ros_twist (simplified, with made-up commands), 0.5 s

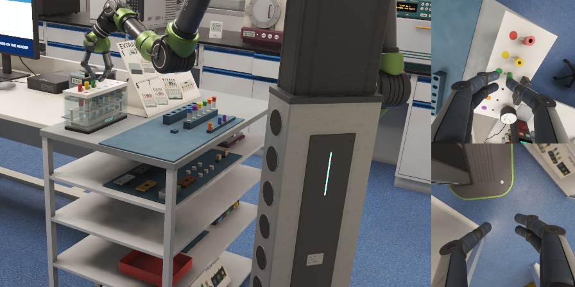R 151 -224 713, 0 0 -100, 100 0 0, 39, tips 0 -29 145, 12 28 147, -12 28 147. L 606 461 1037, 1 1 -100, 43 90 1, 10, tips 0 13 144, 12 -15 147, -12 -15 147. Base. Camera -1176 649 1435, 89 -32 -33, -31 -95 7

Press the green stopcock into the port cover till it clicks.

right_twist: {linear: {x: 0.000, y: 0.000, z: 0.000}, angular: {x: 0.00, y: 0.00, z: 0.00}}
right_gripper: {position: 0.040}
right_thumb: {thumb_x: 0.000, thumb_y: 0.000, thumb_z: 0.000}
right_index: {index_x: 0.000, index_y: 0.000, index_z: 0.000}
right_middle: {middle_x: 0.000, middle_y: 0.000, middle_z: 0.000}
left_twist: {linear: {x: 0.000, y: 0.000, z: 0.001}, angular: {x: 0.00, y: 0.00, z: 0.00}}
left_gripper: {position: 0.017}
left_thumb: {thumb_x: 0.000, thumb_y: 0.007, thumb_z: 0.002}
left_index: {index_x: 0.000, index_y: 0.000, index_z: 0.000}
left_middle: {middle_x: 0.000, middle_y: -0.003, middle_z: 0.000}
cmd_vel: {linear: {x: 0.000, y: 0.000}, angular: {z: 0.000}}
